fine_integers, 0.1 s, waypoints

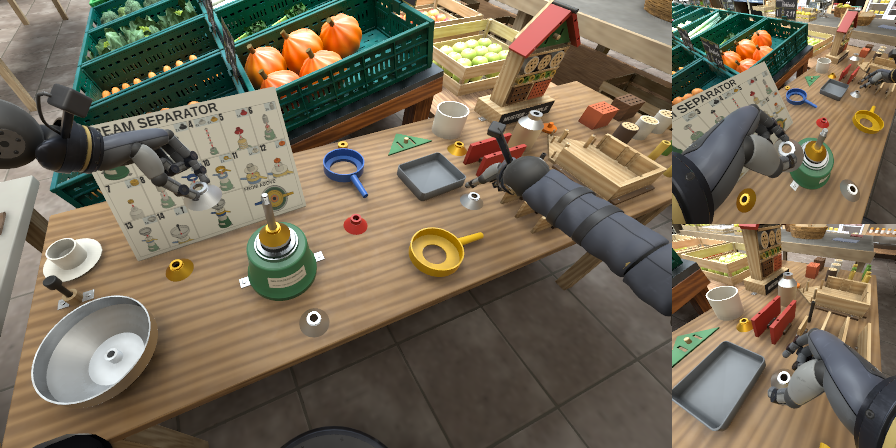R 745 -292 871, 44 37 -82, 63 -78 -1, 35, tips 15 12 124, 15 81 125, 7 43 74, -10 40 66, -22 39 59. L 474 266 1056, -3 -57 -82, -100 5 0, 12, tips 15 -27 124, 16 -62 126, 6 -45 63, -10 -42 56, -22 -42 51. Base. Head 6 50. Camera 126 8 1405, 63 6 -77, 10 -100 0
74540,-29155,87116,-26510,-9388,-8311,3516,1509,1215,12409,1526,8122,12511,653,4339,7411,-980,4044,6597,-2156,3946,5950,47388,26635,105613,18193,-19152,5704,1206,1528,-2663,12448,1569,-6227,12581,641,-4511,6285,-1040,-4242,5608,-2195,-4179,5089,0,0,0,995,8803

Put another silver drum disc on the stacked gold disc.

75530,-30723,85038,-26785,-9084,-8360,3482,1503,1224,12410,1532,8078,12511,654,4340,7421,-981,4044,6598,-2137,3947,5962,48809,19503,107237,18585,-18850,5820,0,1629,-3838,12140,1744,-4945,12201,637,-4515,6280,-972,-4143,5681,-2115,-4051,5192,3,0,4,845,8827
